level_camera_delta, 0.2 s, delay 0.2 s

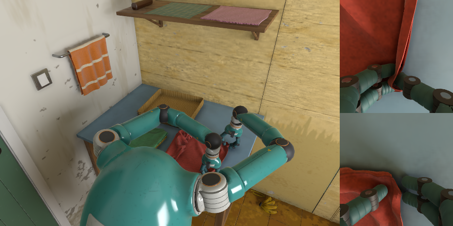R 289 921 918, -12 99 8, 93 14 -34, 18, tips 0 -20 145, 12 15 145, -12 15 145. L 158 921 705, 1 100 -1, 85 -1 -53, 0, tips 0 4 142, 12 -7 144, -12 -6 144. Base. Camera 1718, -2 60 80, 100 4 0

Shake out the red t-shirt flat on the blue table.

R502503499500500500511t500499500i500508502m500508503 L500502500t500476484i500520489m500519490 B500500500
